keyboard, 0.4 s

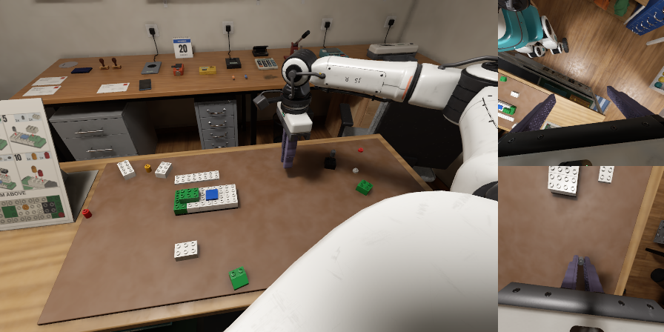R 106 443 495, 0 100 0, -15 0 99, 14. L -454 97 -147, 0 100 0, -73 0 -68, 128. Base. Head -43 43. Camera 1372, 0 68 73, 100 0 0

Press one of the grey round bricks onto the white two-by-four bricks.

R> a86 r8 s44 x14
